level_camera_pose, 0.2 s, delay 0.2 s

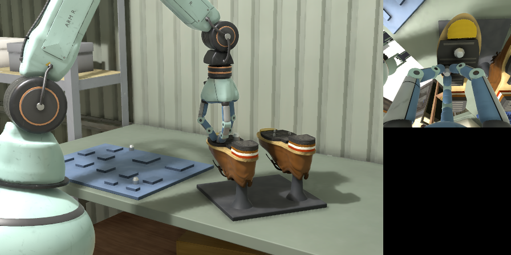R 67 345 1384, 0 100 0, 98 0 -21, 13, tips 0 -14 146, 13 6 146, -12 8 146. Base. Camera 1295, 0 23 97, 100 1 0
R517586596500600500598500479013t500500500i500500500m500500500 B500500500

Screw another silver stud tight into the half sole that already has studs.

R517586596500600500550500413000t500511494i484493491m515491491
